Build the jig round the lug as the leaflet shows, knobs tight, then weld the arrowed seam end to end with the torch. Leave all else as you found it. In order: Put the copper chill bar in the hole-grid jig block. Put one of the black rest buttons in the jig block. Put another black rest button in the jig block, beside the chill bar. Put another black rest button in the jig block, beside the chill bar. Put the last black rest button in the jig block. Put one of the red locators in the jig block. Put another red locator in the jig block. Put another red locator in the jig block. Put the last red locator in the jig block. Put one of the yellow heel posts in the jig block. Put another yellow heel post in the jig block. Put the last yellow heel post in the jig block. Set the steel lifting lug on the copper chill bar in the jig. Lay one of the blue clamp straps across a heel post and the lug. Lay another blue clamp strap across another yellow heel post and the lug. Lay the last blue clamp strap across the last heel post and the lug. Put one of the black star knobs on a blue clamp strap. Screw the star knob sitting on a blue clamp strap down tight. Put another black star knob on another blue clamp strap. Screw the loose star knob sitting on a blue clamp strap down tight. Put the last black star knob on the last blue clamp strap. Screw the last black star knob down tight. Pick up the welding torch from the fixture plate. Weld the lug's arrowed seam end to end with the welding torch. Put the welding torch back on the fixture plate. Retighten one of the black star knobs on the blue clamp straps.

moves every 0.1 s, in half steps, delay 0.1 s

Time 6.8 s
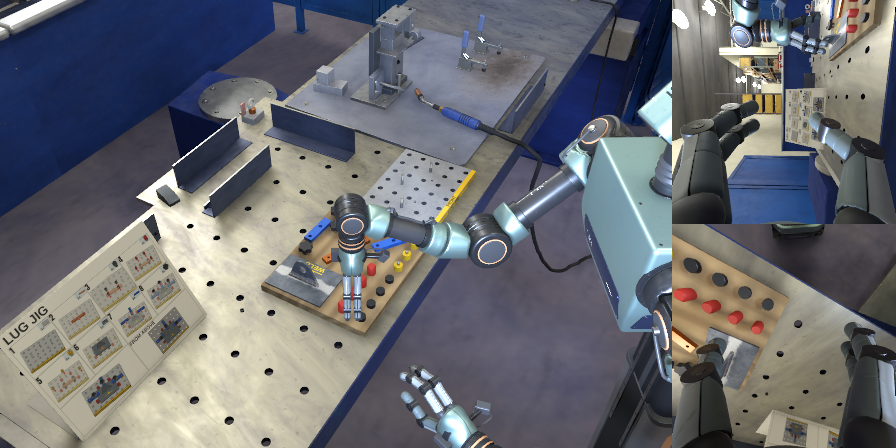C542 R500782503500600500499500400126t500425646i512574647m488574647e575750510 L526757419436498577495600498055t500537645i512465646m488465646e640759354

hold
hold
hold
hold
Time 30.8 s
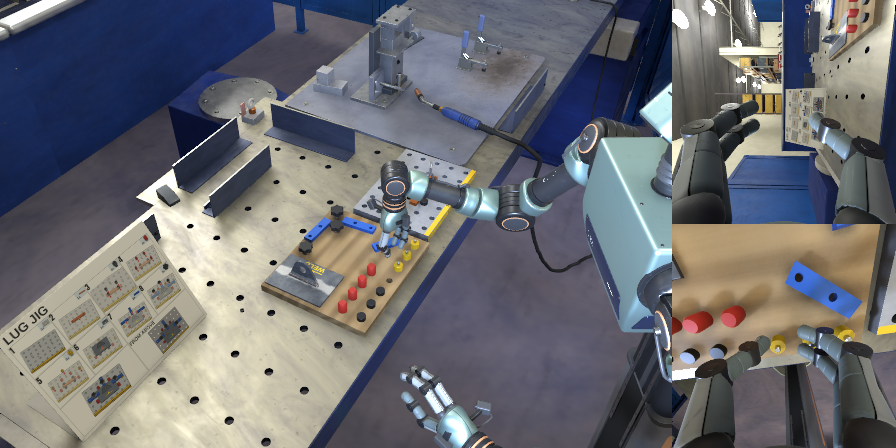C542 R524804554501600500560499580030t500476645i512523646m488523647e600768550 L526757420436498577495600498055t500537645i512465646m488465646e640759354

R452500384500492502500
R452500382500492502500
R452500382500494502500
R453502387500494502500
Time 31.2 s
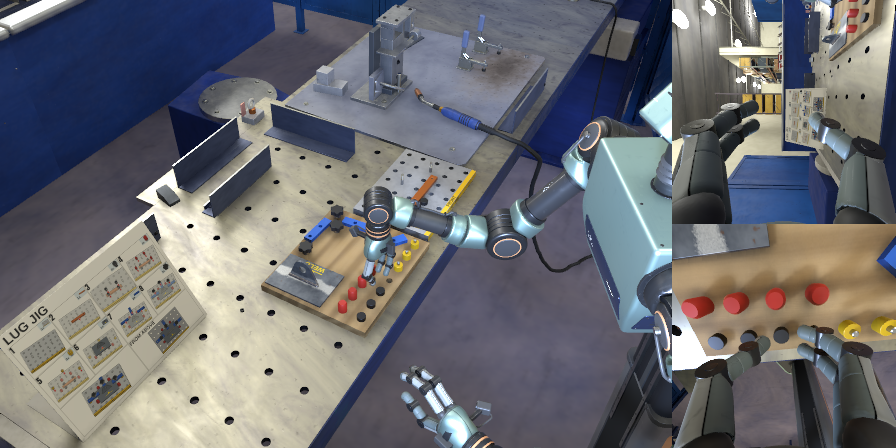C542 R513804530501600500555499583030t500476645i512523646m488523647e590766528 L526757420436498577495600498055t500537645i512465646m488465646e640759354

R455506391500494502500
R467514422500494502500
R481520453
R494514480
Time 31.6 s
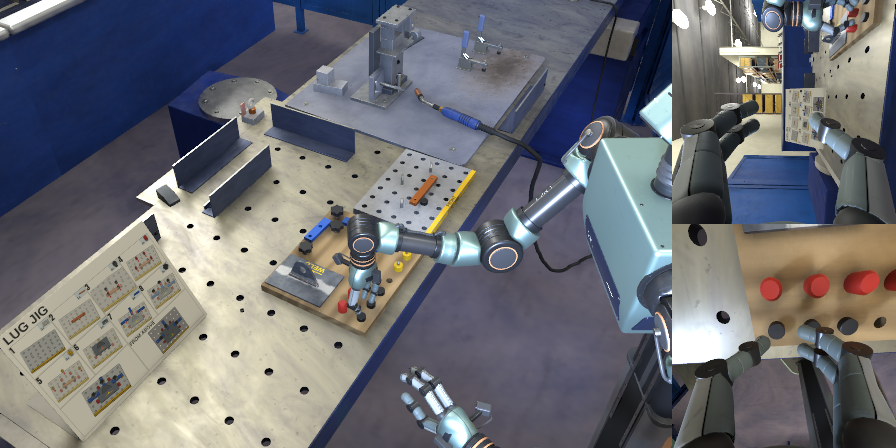C542 R505807512501600501552499585030t500476645i512523646m488523647e584760516 L525757420436498577495600498055t500537645i512465646m488465646e640759354

hold
hold
hold
hold
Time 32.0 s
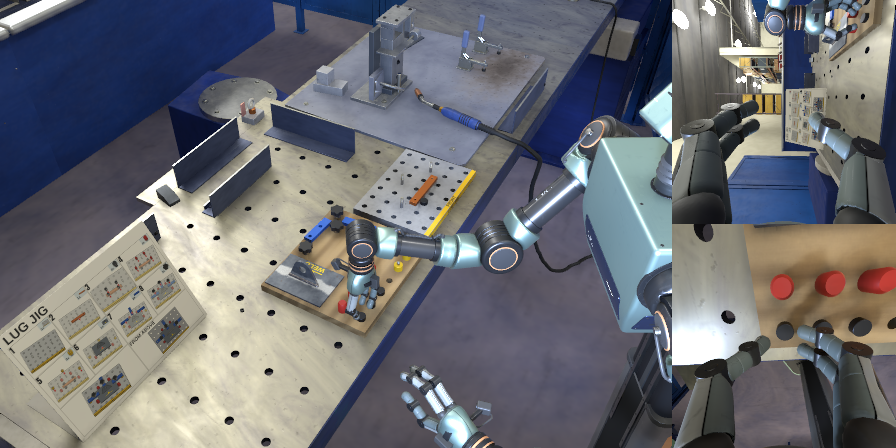C542 R505808511500600500552500585030t500476645i512523646m488523647e584760515 L526757420436498577495600498055t500537645i512465646m488465646e640759354

hold
hold
R503500505
hold
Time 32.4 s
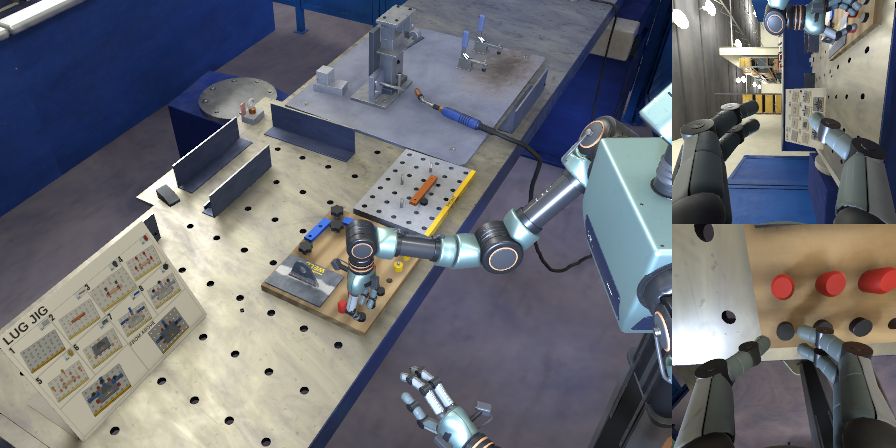C542 R505808511500600500552500585030t500476645i512523646m488523647e584760515 L526757420436498577495600498055t500537645i512465646m488465646e640759354

hold
hold
R502506500
R502514500
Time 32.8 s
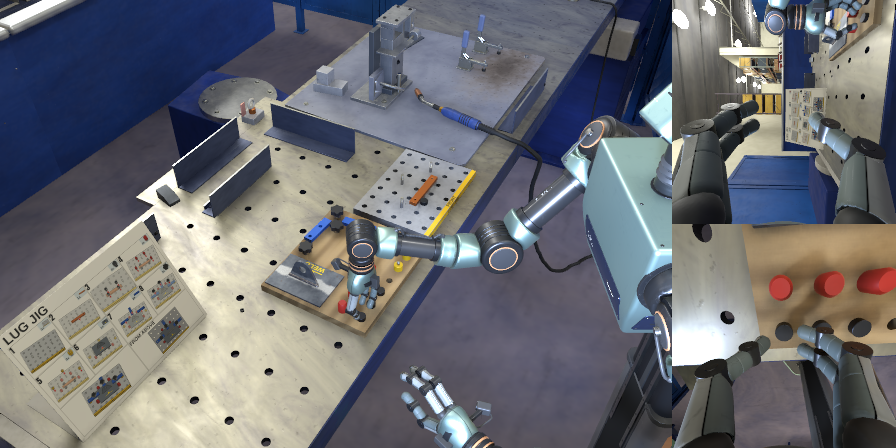C542 R505808511500600500552500585030t500476645i512523646m488523647e584761516 L526757420436498577495600498055t500537645i512465646m488465646e640759354

R502518502
R504518503
R504518503
R502516500
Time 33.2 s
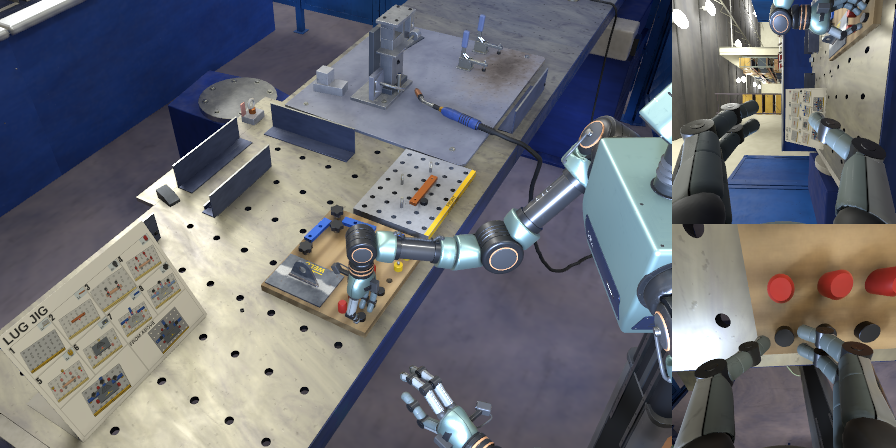C542 R505813511500600500552500585030t500476645i512523646m488523647e584761516 L526757420436498577495600498055t500537645i512465646m488465646e640759354

R502510500
hold
hold
hold
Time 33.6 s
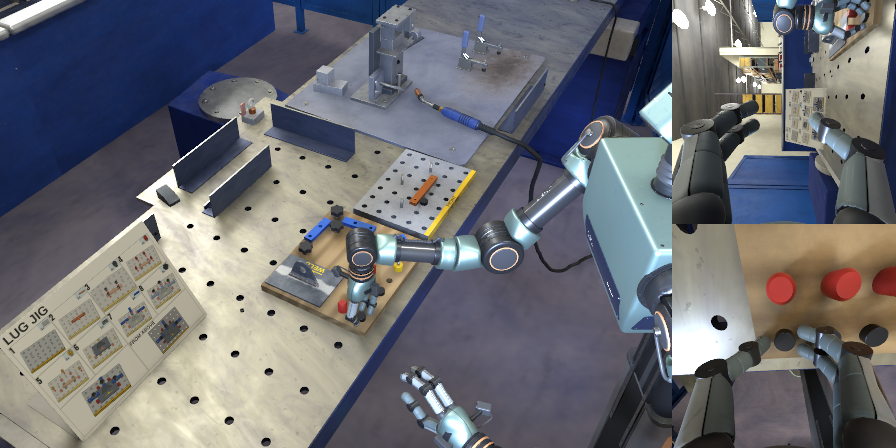C542 R505814511500600500552500585029t500476645i512523646m488523647e584761516 L526757420436498577495600498055t500537645i512465646m488465646e640759354

Rt500505500i500496500m500495500
hold
Ri500496500m500495500
Rt500505500i500495500m500495500
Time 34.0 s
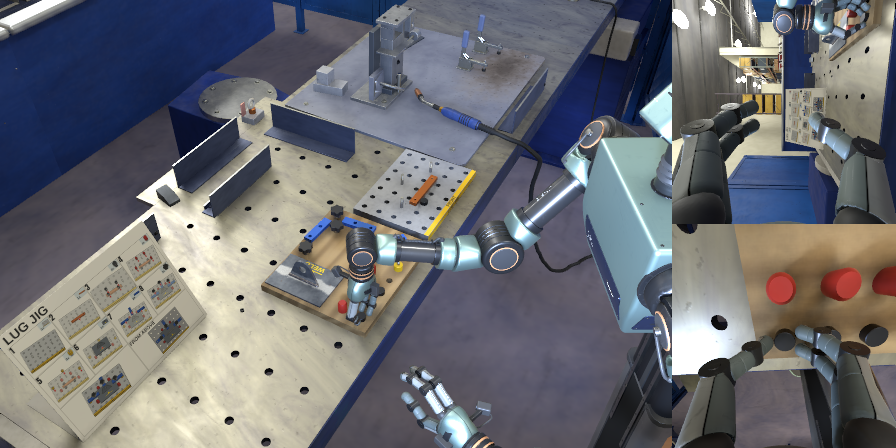C542 R505814511500600500552500585022t500480645i512519646m488519647e584761516 L526757420436498577495600498055t500537645i512465646m488465646e640759354

Rt500505500m500495500
Rt500504500i500496500
Rt500508497i500494498m500493498
Rt500512494i500491496m500491496
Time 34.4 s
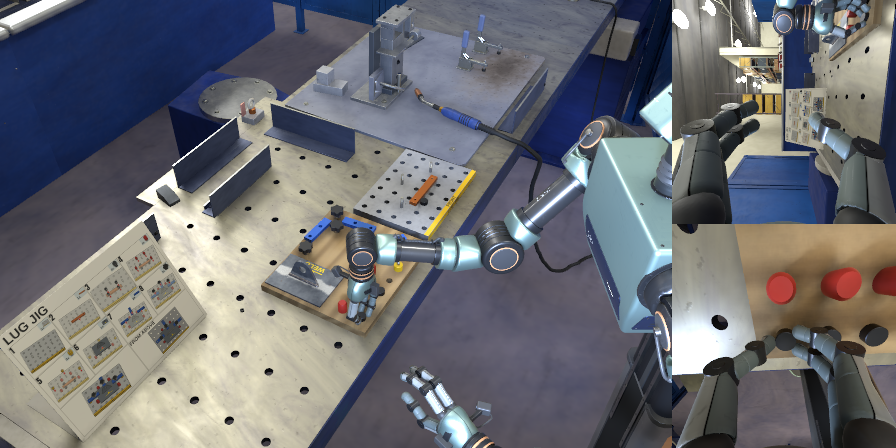C542 R505814511500600500552500585017t500483646i512517647m488516647e584761516 L526757420436498577495600498055t500537645i512465646m488465646e640759354

R502488502t500509496i500494497m500493497
R502470502t500512496i500491497m500491497
R502462502t500515494i500488496m500488496
R504470503t500513495i500489497m500489496
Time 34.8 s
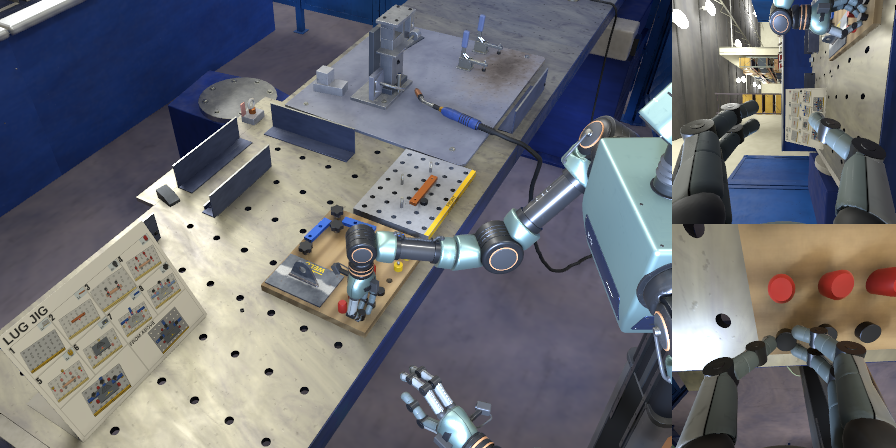C542 R505810511500600500552500585015t500484645i512517646m488515647e584761516 L525757420436498577495600498055t500537645i512465646m488465646e640759354

R505470505
R506456511500498500500t500514494i500488496m500489496
R512444533500496502500m500488496
R522444566499494506500
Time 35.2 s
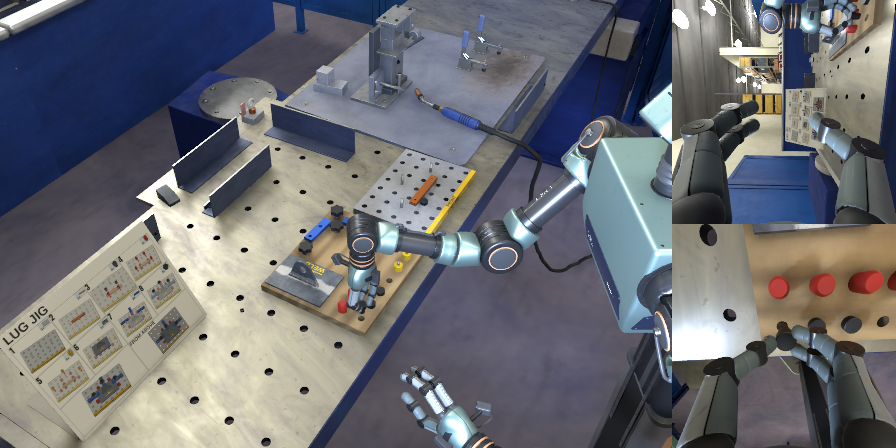C542 R506801514499600500551500586014t500484645i512516646m488515647e584761517 L525757420436498577495600498055t500537645i512465646m488465646e640759354

R534458596498492510500
R539478612498492512500
R539494620496490507500t500513495i500489496m500490496
R539498620497490504500t500512495
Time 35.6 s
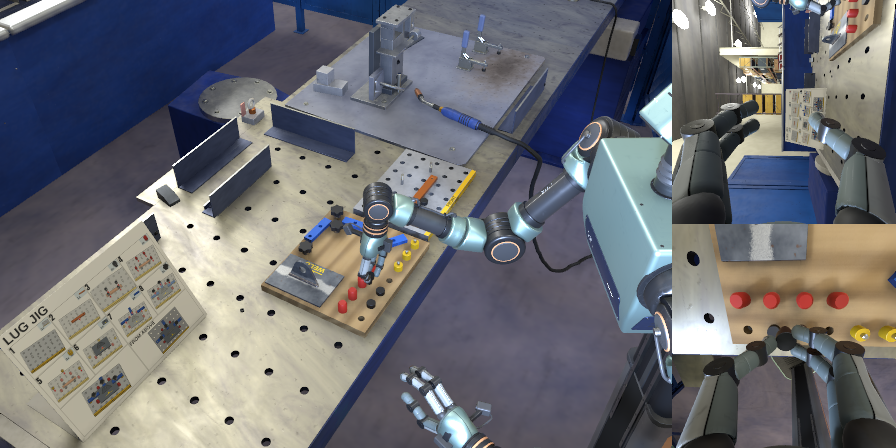C542 R513796535492600498545505589014t500484645i512516646m488515647e592767534 L526757420436498577495600498055t500537645i512465646m488465646e640759354

R538500618502490498500i500490496
R538500616505490495500
R538498616506490491500t500511496
R536496613502490488500
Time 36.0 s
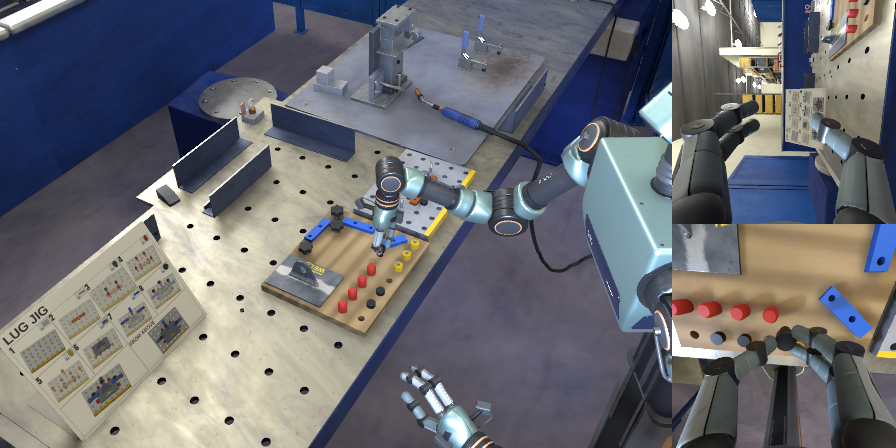C542 R521796559495600500539502592014t500484645i512516646m488515647e599765556 L526757420436498577495600498055t500537645i512465646m488465646e640759354

R538498618500490488500
R538498618499492494500
R538498616500492498500
R538498614502490500500
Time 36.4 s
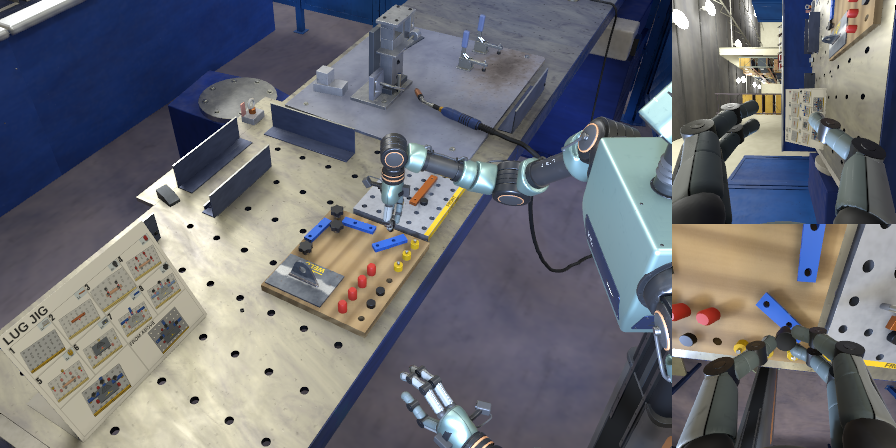C542 R529796584500600500533500595014t500484645i512516646m488514647e606757576 L525757420436498577495600498055t500537645i512465646m488465646e640759354

R539498612502490500500
R538496614500490500500i500491497m500491497
R538496616500490500500
R538498614500490502500
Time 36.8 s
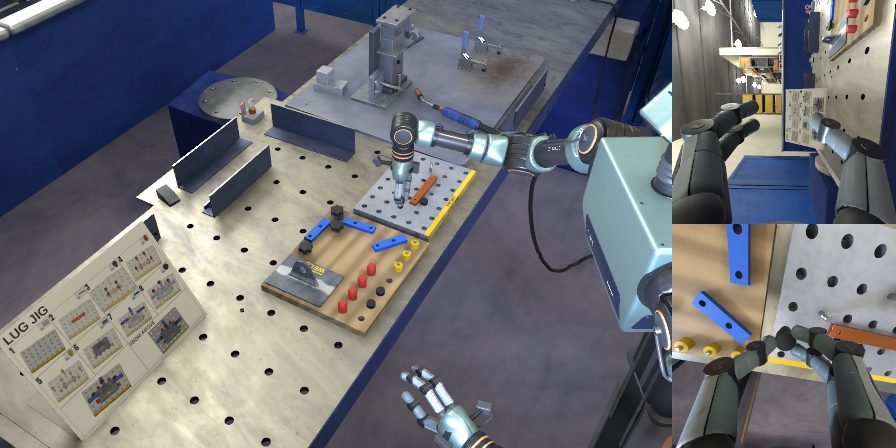C542 R537796608501600500525500597015t500484645i512516646m488514647e613746589 L526757420436498577495600498055t500537645i512465646m488465646e640759354

R538512607502492502500
R534536596502492500500
R525554568
R512552533502496500500
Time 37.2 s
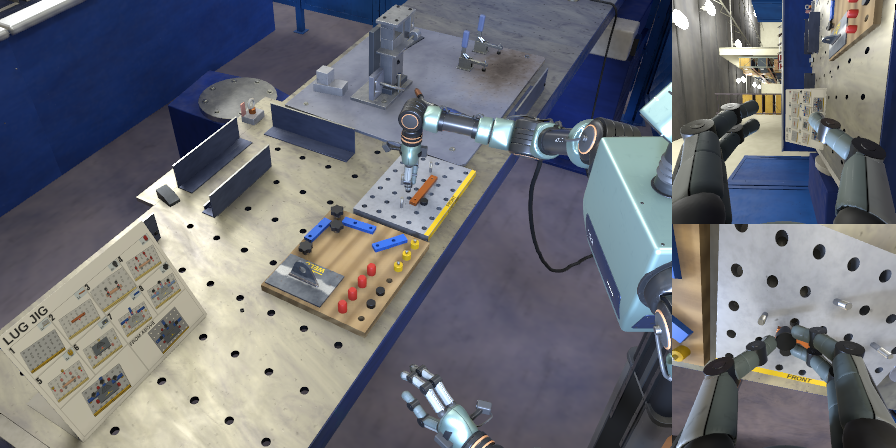C542 R544803628500600499520500598015t500484645i512516646m488515647e615742593 L526757421436498577495600498055t500537645i512465646m488465646e640759354

R504538509502498500500
hold
R503500496
hold
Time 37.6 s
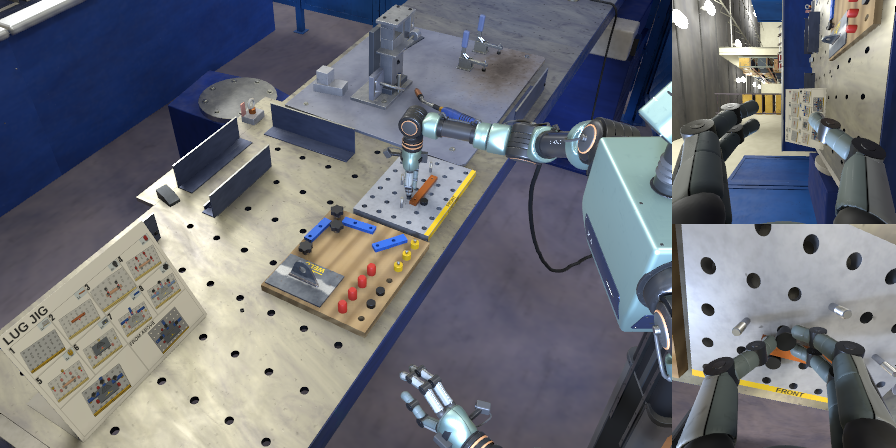C542 R544808629500600500519500598015t500484645i512516646m488515647e614743592 L525757420436498577495600498055t500537645i512465646m488465646e640759354

hold
R502498498
hold
R501498496
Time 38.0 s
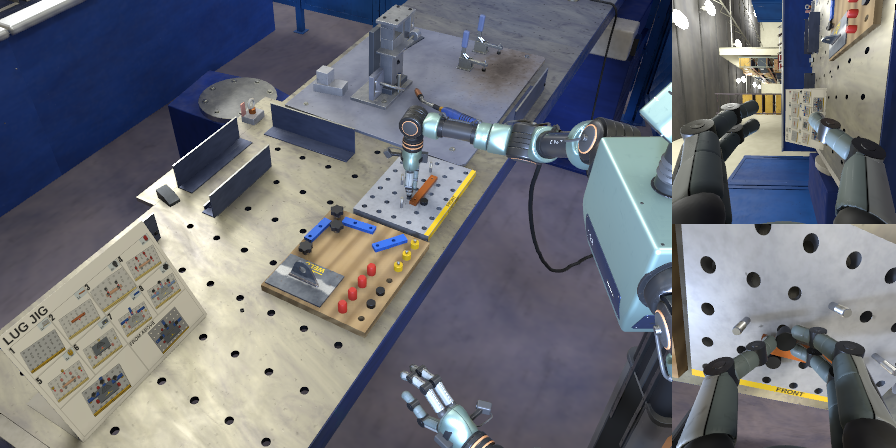C542 R544808629500600500519500598015t500484645i512516646m488515647e614743591 L526757420436498577495600498055t500537645i512465646m488465646e640759354

hold
R503496496
hold
hold
